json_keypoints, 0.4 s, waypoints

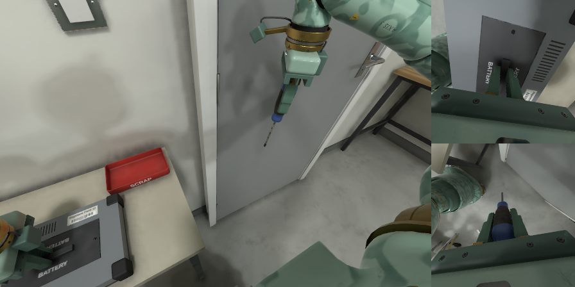R 403 -330 274, 1 0 -100, 78 -63 0, 29. L 403 264 56, 0 0 -100, 100 0 0, 13. Base. Camera 166 -36 504, 61 -31 -73, -45 -89 0
{"right": {"points": [402.5, -330.1, 394.2, 384.4, -314.1, 274.1, 422.6, -345.2, 274.3]}, "left": {"points": [402.8, 264.5, 175.9, 419.8, 264.2, 56.0, 386.8, 264.2, 55.8]}, "base": [0.0, 0.0, 0.000]}

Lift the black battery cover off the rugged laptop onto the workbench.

{"right": {"points": [402.4, -330.0, 394.5, 395.5, -323.1, 274.5, 411.4, -336.0, 274.5]}, "left": {"points": [402.5, 264.9, 188.7, 413.2, 264.5, 68.8, 393.2, 264.5, 68.7]}, "base": [0.0, -0.1, 0.000]}
